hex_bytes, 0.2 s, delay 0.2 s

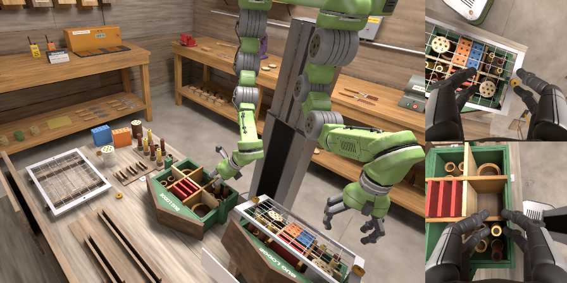R 61 670 698, -37 87 34, 69 1 73, 19, tips 18 -19 147, 18 17 147, -18 19 146, -18 -19 146. L 390 519 384, 0 100 0, 90 0 -44, 70, tips 19 43 147, 18 -43 147, -18 -43 147, -18 43 147. Base. Camera 1581, 4 57 82, 100 -7 0

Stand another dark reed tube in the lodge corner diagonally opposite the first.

80A7FF7E6800800800CEE80080080080080080080080080080080080080080080080080080072C800800800800800800800800800800800800800800800
